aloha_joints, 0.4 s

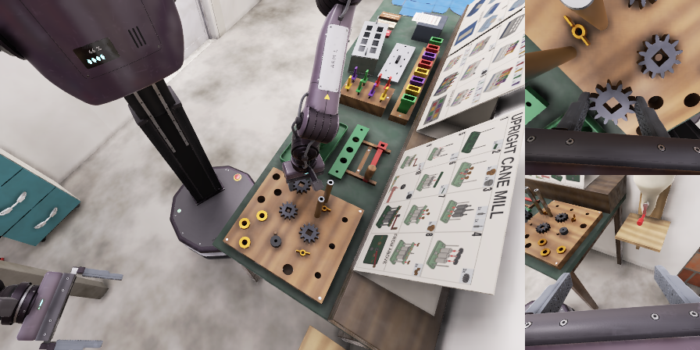R joints 52 87 -90 106 -10 23 55, 462 -284 213, 47 67 -57, 82 -57 0, 110. L joints 66 55 -108 97 -53 -18 109, 389 272 50, 0 0 -100, -32 -95 0, 59. Torso joints 829. Base. Camera 680 18 766, -47 20 -86, 53 84 -9
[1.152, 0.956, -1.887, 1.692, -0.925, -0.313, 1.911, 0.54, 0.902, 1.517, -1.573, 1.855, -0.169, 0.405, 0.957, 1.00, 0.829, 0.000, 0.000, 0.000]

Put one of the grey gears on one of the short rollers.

[1.275, 1.194, -1.854, 1.879, -1.054, -0.269, 1.853, 0.44, 0.902, 1.517, -1.573, 1.856, -0.169, 0.405, 0.957, 1.00, 0.829, 0.000, 0.000, 0.000]
